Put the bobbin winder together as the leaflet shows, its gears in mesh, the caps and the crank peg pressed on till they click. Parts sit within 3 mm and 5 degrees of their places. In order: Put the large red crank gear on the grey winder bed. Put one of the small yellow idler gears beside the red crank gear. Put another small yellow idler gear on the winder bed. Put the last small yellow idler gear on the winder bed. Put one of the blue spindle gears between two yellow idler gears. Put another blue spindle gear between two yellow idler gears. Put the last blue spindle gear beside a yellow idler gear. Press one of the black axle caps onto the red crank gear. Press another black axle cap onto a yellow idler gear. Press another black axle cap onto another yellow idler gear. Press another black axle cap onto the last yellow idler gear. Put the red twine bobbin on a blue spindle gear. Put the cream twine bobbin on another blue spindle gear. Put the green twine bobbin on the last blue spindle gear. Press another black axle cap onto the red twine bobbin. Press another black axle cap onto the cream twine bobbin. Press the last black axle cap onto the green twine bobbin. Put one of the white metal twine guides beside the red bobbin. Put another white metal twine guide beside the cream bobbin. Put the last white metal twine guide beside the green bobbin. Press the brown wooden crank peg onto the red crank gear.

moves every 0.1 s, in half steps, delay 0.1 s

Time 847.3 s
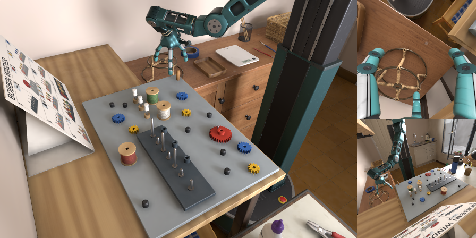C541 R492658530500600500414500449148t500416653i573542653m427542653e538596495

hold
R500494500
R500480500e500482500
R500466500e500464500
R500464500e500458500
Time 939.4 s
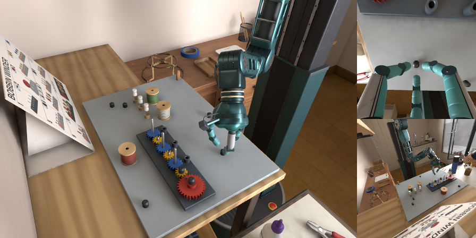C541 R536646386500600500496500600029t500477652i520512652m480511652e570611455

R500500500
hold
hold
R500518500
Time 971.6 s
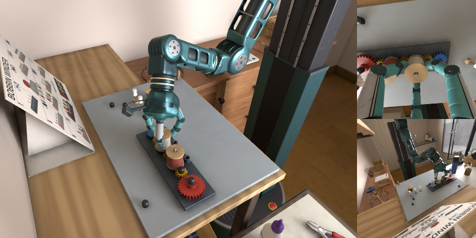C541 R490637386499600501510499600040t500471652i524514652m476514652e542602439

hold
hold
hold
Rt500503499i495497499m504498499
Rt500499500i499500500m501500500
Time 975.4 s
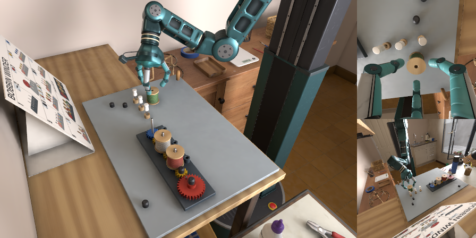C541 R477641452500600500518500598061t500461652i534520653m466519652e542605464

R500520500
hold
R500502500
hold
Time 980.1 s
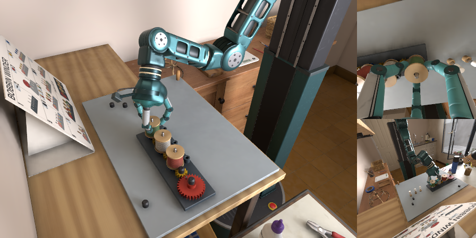C541 R481638400500600501518499598039t500472651i524514652m476514652e540602445

hold
R500500500
hold
Rt500503499i495497498m505497498
Rt500499500i499500500m501500500
Ri501500500m499500500
Rt500499500i501501500m499501500
Rt500498500i502501500m498501500
Rt500497500i502501500m498501500
Rt500494500i506504500m495503500
Rm495503500
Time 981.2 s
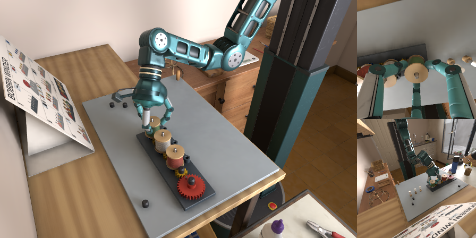C541 R481638400500600501518499598046t500468652i527515652m473516652e540602445

Rt500496500
hold
R500488500
R500466500t500499500
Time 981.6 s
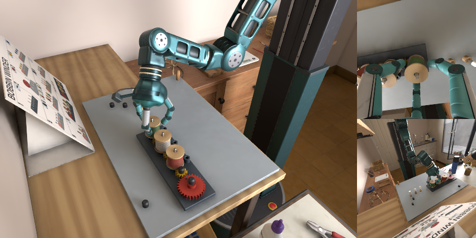C541 R481638401500600501518499598057t500463652i532518652m469518652e540602445

R500462500t500499501
R500478500
hold
hold
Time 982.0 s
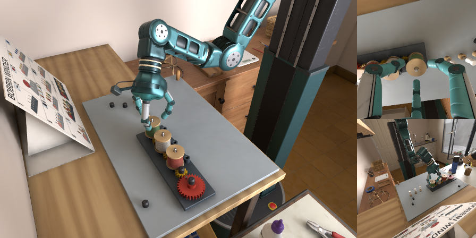C541 R481632400500600501518499598058t500462653i532518652m468518652e538601444

hold
hold
R499470493500502500500t500506500i496498501m504498501
R499446478t500512500i491495501m509495501
R499456440500506500500t500513500i490494500m510494500
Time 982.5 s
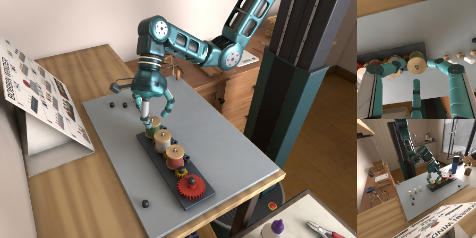C541 R481626398500600501519499598049t500468653i529517653m472516653e536600442

R499488405500512500500t500505499i494497498m506497498
R499510387498514499500t500515494i480489491m519489491
R498520385498514499500t500501500i499499500m501499500
R497528386499516502500t500510496i489493495m511494495
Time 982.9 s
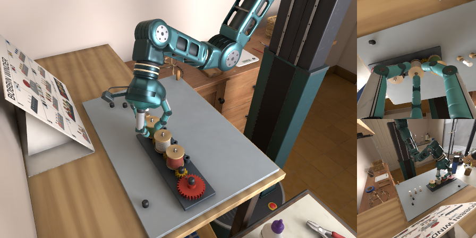C541 R481627377501600501528499596017t500482650i514508649m486508648e533594430

R498532389499518502500t500495503i506504504m494504504
R498536389497518501500
R497538391497518503500
R498540403497518503500
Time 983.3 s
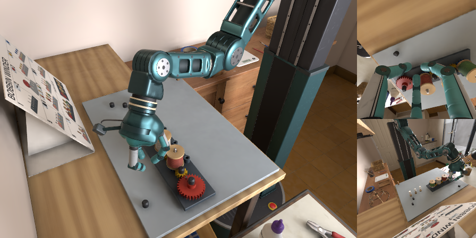C541 R480634353501600501540499592028t500477652i519511652m481511652e531584417

R498538422497516503500
R498530451
R498522479499504502500
R500514496
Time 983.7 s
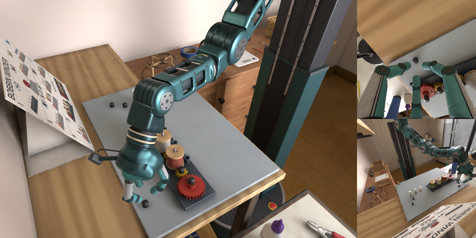C541 R480640342500600501547499588030t500477653i520511652m480512652e530575408

hold
hold
hold
hold
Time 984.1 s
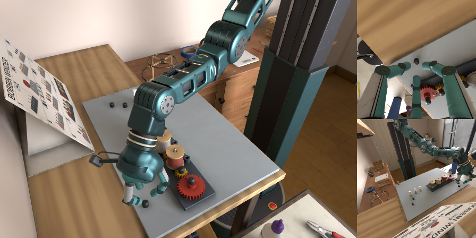C541 R480641342500600500547500588030t500477653i520511652m480512652e530575408

R499504502
R499516502e499518502
R499526502e499530502
R500526500e502532501
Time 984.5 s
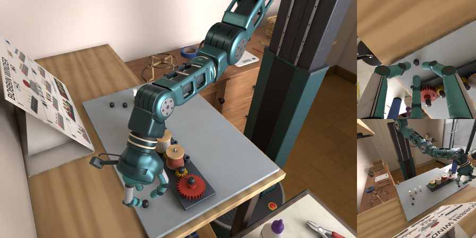C541 R480644342500600500547500588030t500477653i520511652m480512652e530579408

R499514497
hold
hold
hold
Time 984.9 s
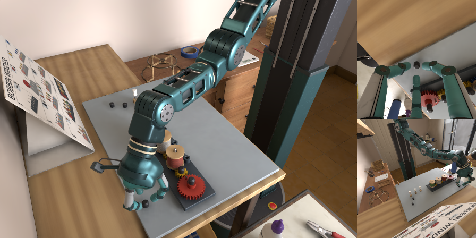C541 R480646342500600500547500588030t500477653i520511652m480512652e530580408

hold
R501518503
R503532503
R501530503498500499500
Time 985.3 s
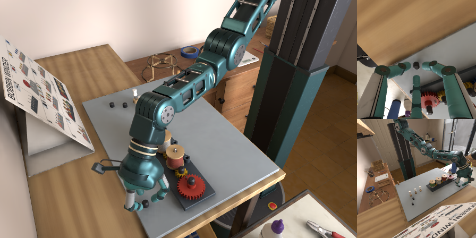C541 R480649342500600500547499588030t500477653i520511652m480512652e530580408

R500516500
hold
hold
R500500500
hold
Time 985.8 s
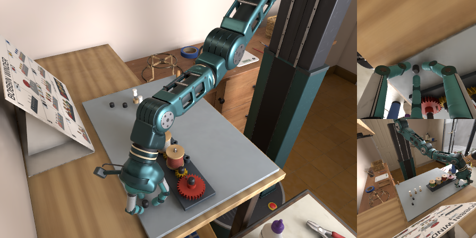C541 R480651342500600500547500588030t500477653i520511652m480512652e529580408

Rt500503500i498499500m502499500
Rt500509500i493496500m507496500
Rt500505500i497498500m503498500
Rt500504498i494496497m506497498
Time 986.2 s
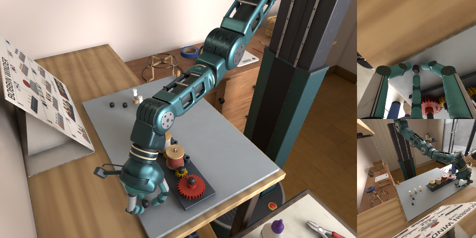C541 R480652342500600500547500588021t500482653i516509653m483510652e529580408

Rt500502500i498499500m502499500
Rt500504500i497498500m503498500
Ri502501501
Rt500501500i499500500m500500501
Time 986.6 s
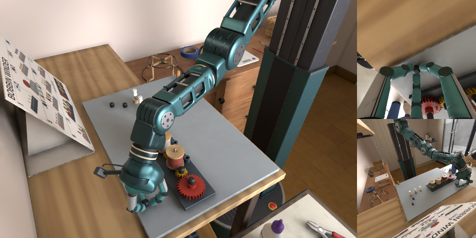C541 R480651342500600499547500588015t500485653i514508652m486508652e529580408

Rt500503498i495497498m504498498
Rt500506496i491495495m508495495
R501496503t500506497i493496496
R504476506
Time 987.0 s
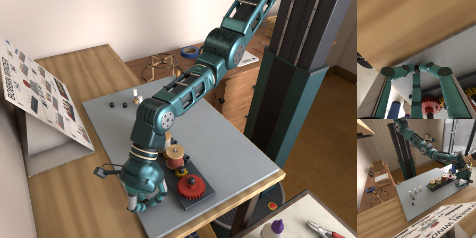C541 R480651342500600500547500588013t500486652i513507652m487507652e530580408

R510456516500498500500m507496497
R522444534500496500500i493496497
R535442553500494500500t500506497i492495496m508495496
R542444563502494501500t500507497i491495496m509495495
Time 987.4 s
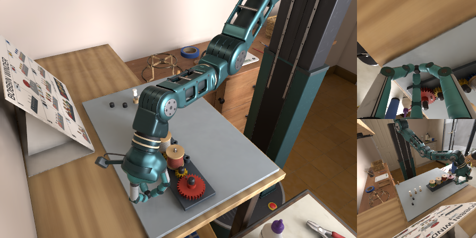C541 R483642347500600499545501589013t500486652i513508652m487507652e535591415

R543446566503494499500i490495495
R543450566501494498500m509494495
R541452565501494498500
R538460561503494499500
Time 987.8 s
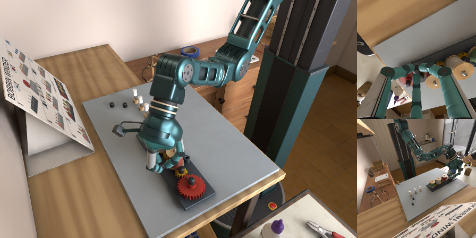C541 R492631361499600498541502591012t500486652i513507652m487507652e541600424

R533470553503494499500
R522490534
R510504516
R505508504
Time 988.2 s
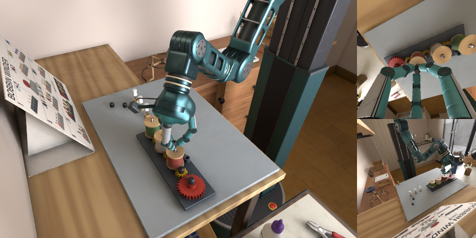C541 R498626370499600499538501592012t500486652i513507652m487507652e544603429

R500504500
R498502499501500498500
R500500500
hold
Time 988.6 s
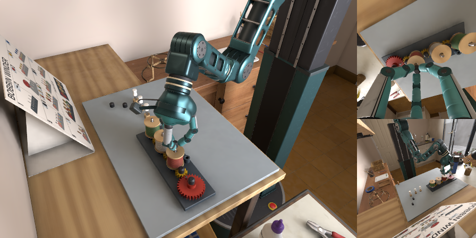C541 R499627371500600500538500592012t500486652i513507652m487507652e544603429

hold
hold
R501504498498500504500
R501508498498500505500
R500516500
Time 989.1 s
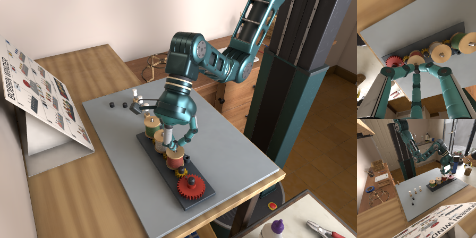C541 R499627370499600499538501592012t500486652i513507652m487507652e545604429

R500522500
R500518500
hold
hold
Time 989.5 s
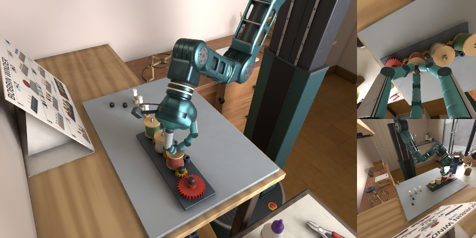C541 R499631370498600499538502592012t500486652i513507652m487507652e546605430

hold
R500502500t500515492i482489489m518488488
R500508500t500524485i471483478m529482477
R500514500t500528481i466481471m533480471
R502518501
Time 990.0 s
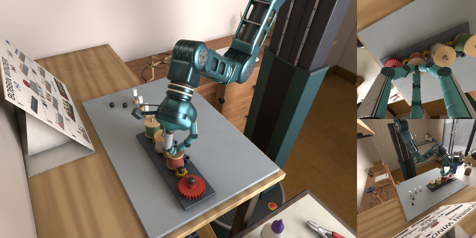C541 R499632370498600498538502592010t500488651i512507651m488507651e546605431

R502518501i466480470m533480470
Rt500529480i465480468m534479468
R499502502501500498500i464479468m535479468
R499490502m535479468
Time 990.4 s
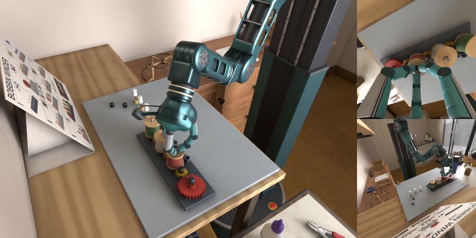C541 R499632370497600498538503592010t500488651i512507651m488507650e546605431

R499488502m535479468
hold
hold
Rt500523486i471483478m528483478
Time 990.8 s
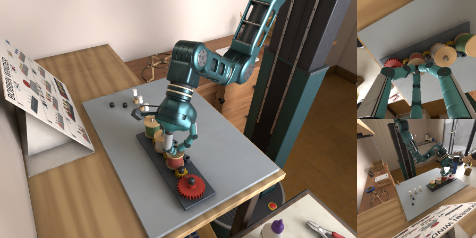C541 R499632370498600499538502592010t500488651i512507651m488507651e546605431

Rt500508496i489494494m511494494
Rt500499500i501500500m499500500
hold
Rt500499499i501501499m499500499
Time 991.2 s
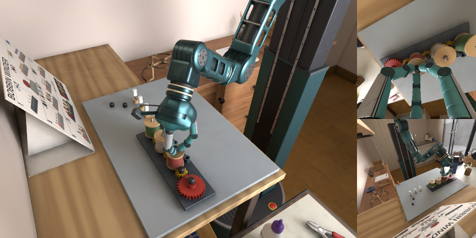C541 R499631370498600498538502592014t500486652i514508652m486508652e546605431

Rt500498499i501501499m499500499
Rt500494500i505503500m496503500
Rt500493501i505503501m495503501
Ri505503501m495503501
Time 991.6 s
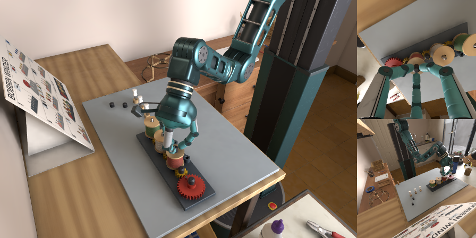C541 R498630370498600498538503592020t500482651i516509651m484509651e545605431

Rt500496501m497502501
R502496501
R501470503
R494444508500502500500
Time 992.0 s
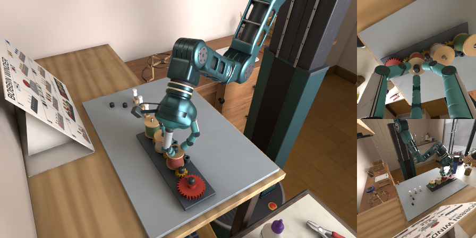C541 R499630371498600498538502592029t500477652i520511652m481511652e545604430

R474450539500512500500
R452474571501522498500
R442496588501526498500
R441508592501526498500
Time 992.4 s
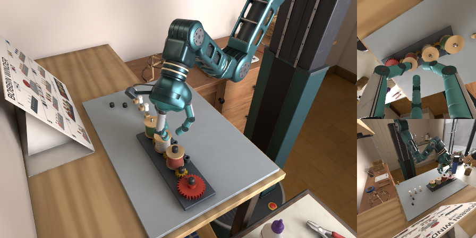C541 R492621380498600498548503588029t500477652i520511652m481511652e540604433

R442516592501528498500
R441518590501530498500
R442522588502528501500
R442528588502528501500
